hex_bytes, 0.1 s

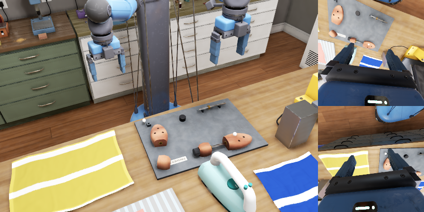R -192 516 802, -1 100 0, 88 1 48, 94. L 202 424 746, -1 100 0, 88 1 48, 94. Base. Camera 733, -2 64 77, 100 3 0

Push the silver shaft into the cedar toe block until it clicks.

8008008008008008000008008008008008008000007DB730802
